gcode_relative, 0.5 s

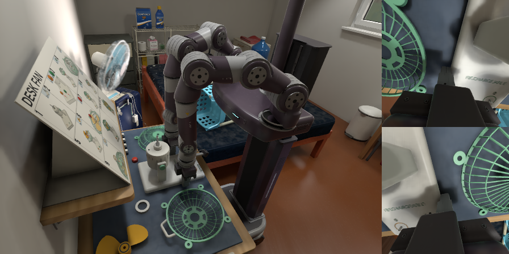R 362 -82 33, -1 0 -100, -1 -100 0, 0. L 364 107 32, -1 0 -100, 0 -100 0, 0. Base. Camera 605 650 754, -34 -74 -58, -93 37 6

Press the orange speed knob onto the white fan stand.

T1 G91 G1 X-10.2 Y1.8 Z13.5
T2 G91 G1 X-10.0 Y-1.8 Z13.6 A0.0 B0.0 C0.0 S5.0
